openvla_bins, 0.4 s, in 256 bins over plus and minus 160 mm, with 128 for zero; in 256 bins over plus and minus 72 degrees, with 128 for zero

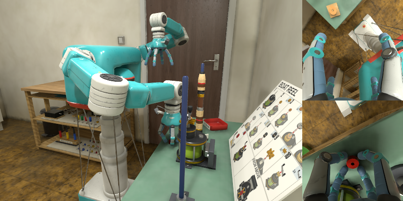R 85 164 731, 1 96 26, 100 0 -5, 34, tips 0 -24 123, 23 0 123, 0 23 123, -23 0 123. L 40 -199 948, 2 96 27, -33 26 -91, 126, tips 0 73 123, 73 0 123, 0 -73 123, -73 0 123. Base. Camera 372, -2 -96 -27

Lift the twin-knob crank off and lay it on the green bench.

121 102 120 128 133 129 69 128 129 128 125 128 127 128 126 127 131 128 127 128 128 128 128 128 128 255 128 128 128 128 128 128 128 128 128 128 128 128 128 128 128
